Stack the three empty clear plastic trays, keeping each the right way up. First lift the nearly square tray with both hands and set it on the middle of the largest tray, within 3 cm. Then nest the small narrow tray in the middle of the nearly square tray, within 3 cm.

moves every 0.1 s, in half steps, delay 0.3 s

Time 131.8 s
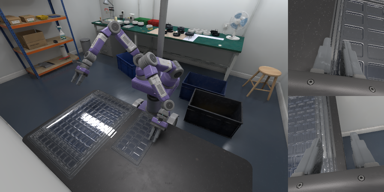C540 R375650462457561433416500554050e443574548 L516684364458561433415500553017e510599451

hold
hold
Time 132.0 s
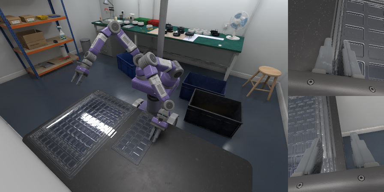C540 R375651462457561433416500554050e443574548 L516684364458561433415500553016e510599451

hold
L500484500
L500466500
L496440501
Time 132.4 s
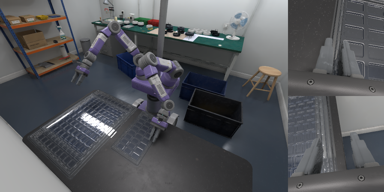C540 R375651462457561433416500554050e443574548 L516684364458561433415500553016e510599451

L484426504e517446538
L453438514e501458552
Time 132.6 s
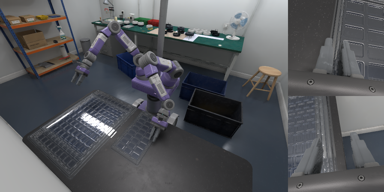C540 R375651462457561433416500554050e443574548 L516680364458561433415500553016e511596453

L422460522e484476559
L405480527e473492556
